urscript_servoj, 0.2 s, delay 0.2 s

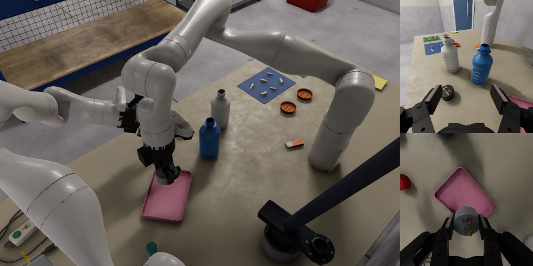R joints 23 73 -90 87 72 91 152, 322 110 121, 0 -1 -100, -99 14 0, 44. L joints -6 68 -34 79 -34 69 129, 459 -21 124, -51 -77 -38, -83 55 0, 85. Camera -80 389 796, 47 -49 -74, -72 -69 0
servoj([0.4063, 1.2674, -1.5701, 1.5103, 1.2639, 1.5929, 2.6531]) # right
rq_move(125) # right
servoj([-0.1088, 1.1817, -0.5974, 1.3701, -0.5894, 1.2085, 2.2462]) # left
rq_move(0) # left

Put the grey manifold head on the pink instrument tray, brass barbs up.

servoj([0.3959, 1.3367, -1.5197, 1.5631, 1.3343, 1.5218, 2.6251]) # right
rq_move(154) # right
servoj([-0.1099, 1.1829, -0.5987, 1.3719, -0.5906, 1.2064, 2.2478]) # left
